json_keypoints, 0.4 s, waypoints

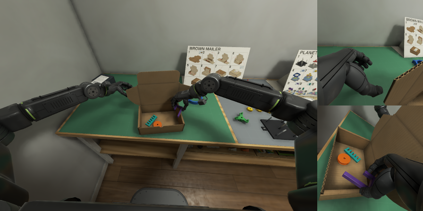R 506 -88 108, -7 6 -100, 41 91 3, 35, tips 13 15 104, 18 62 105, 3 63 105, -11 58 102, -23 58 92. L 598 182 132, 8 -76 -64, -100 -4 -7, 55, tips 13 -5 104, 18 -73 105, 4 -73 105, -10 -73 102, -23 -75 91. Base. Head 2 47. Camera 134 3 525, 68 2 -73, 4 -100 0
{"right": {"points": [514.4, -95.1, 227.3, 494.9, -112.6, 107.0, 517.5, -62.5, 108.6], "thumb": [12.8, 14.9, 104.4], "index": [17.8, 62.3, 105.2], "middle": [3.1, 62.7, 105.2], "ring": [-10.7, 57.7, 101.6], "little": [-23.2, 58.2, 91.7]}, "left": {"points": [588.9, 273.3, 209.0, 560.7, 180.1, 129.4, 635.7, 183.2, 134.7], "thumb": [12.7, -5.4, 104.4], "index": [17.9, -73.2, 105.5], "middle": [3.6, -73.3, 105.0], "ring": [-10.0, -73.1, 102.2], "little": [-23.2, -74.7, 91.2]}, "base": [0.0, 0.0, 0.000], "head": [0.036, 0.822]}

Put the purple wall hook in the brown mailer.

{"right": {"points": [512.5, -45.2, 212.9, 501.0, -60.3, 92.7, 504.6, -20.5, 94.1], "thumb": [13.7, 32.5, 100.5], "index": [17.4, 51.8, 103.1], "middle": [3.2, 55.9, 103.4], "ring": [-10.4, 57.6, 101.9], "little": [-23.1, 58.0, 91.7]}, "left": {"points": [588.7, 273.2, 209.0, 560.7, 180.0, 129.4, 635.5, 183.2, 134.7], "thumb": [12.7, -5.2, 104.4], "index": [17.8, -72.4, 105.4], "middle": [3.2, -73.5, 105.4], "ring": [-10.0, -73.2, 102.3], "little": [-22.9, -73.9, 91.8]}}
